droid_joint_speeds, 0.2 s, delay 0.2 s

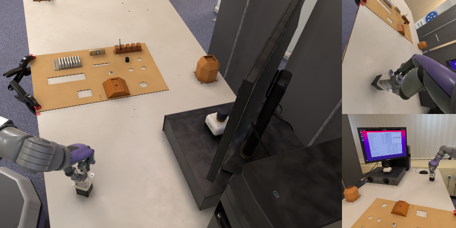R joints 93 99 105 37 -92 -102, 130 -600 111, 0 -26 -96, 99 13 -4, 22, tips 14 26 122, 25 63 123, 6 63 122, -8 29 65, -17 30 57. Torso joints 496. Camera -255 -962 921, 66 21 -73, 41 -90 11

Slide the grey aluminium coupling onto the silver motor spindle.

[0.02, -0.02, 0.007, 0.06, -0.01, -0.01, 0.92, 0.000, 0.000, 0.000, 0.000, 0.000, 0.000, 0.000, 0.000, 0.000, 0.000, 0.000, 0.000, 0.000, 0.000, 0.000, 0.000]
